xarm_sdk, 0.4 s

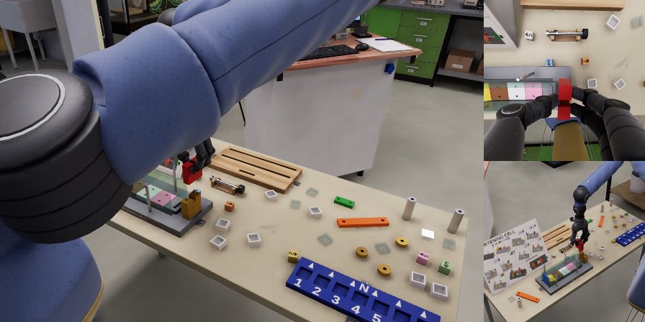R 626 -126 180, -1 -4 -100, -31 -95 4, 15, tips 0 -19 176, 15 18 178, -15 19 178. Base. Camera -159 -498 727, 81 24 -53, 29 -96 2
arm.set_servo_cartesian([625.5, -125.7, 179.8, 177.6, -0.1, -17.9])
arm.set_gripper_position(82)
arm.move_thumb(0.0, -18.6, 175.7)
arm.move_index(15.2, 18.3, 177.7)
arm.move_middle(-15.2, 18.7, 177.6)
base.move(0.0, 0.0, 0.0)

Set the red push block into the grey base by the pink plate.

arm.set_servo_cartesian([609.2, -70.4, 168.5, 178.1, 0.0, -14.3])
arm.set_gripper_position(2)
arm.move_thumb(0.0, -6.7, 171.3)
arm.move_index(15.2, 9.2, 174.2)
arm.move_middle(-15.2, 8.9, 174.4)
base.move(0.0, 0.1, 0.0)
